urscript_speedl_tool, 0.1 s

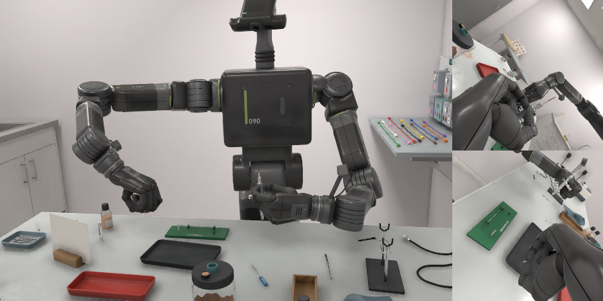R -225 409 997, 6 100 0, 99 -6 -13, 0, tips 18 36 106, 19 52 108, 7 44 69, -10 41 61, -21 40 56. L 59 329 943, -69 -18 70, 71 0 70, 0, tips 18 -35 106, 19 -54 108, 7 -45 63, -10 -43 56, -22 -42 51. Base. Camera 502, -1 24 97, 100 4 0

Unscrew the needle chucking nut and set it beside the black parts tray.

speedl(in_tool([-0.007, -0.119, 0.156, 0.03, -0.05, 0.65]), a=5) # right
rq_move(255) # right
set_thumb([0.000, 0.000, 0.000]) # right
set_index([0.000, 0.000, 0.000]) # right
set_middle([0.000, 0.000, 0.000]) # right
set_ring([0.000, 0.000, 0.000]) # right
set_little([0.000, 0.000, 0.000]) # right
speedl(in_tool([0.001, 0.001, 0.003, 0.00, 0.00, 0.00]), a=5) # left
rq_move(255) # left
set_thumb([0.000, 0.000, 0.000]) # left
set_index([0.000, 0.000, 0.000]) # left
set_middle([0.000, 0.000, 0.000]) # left
set_ring([0.000, 0.000, 0.000]) # left
set_little([0.000, 0.000, 0.000]) # left
set_base([0.000, 0.000, 0.00])
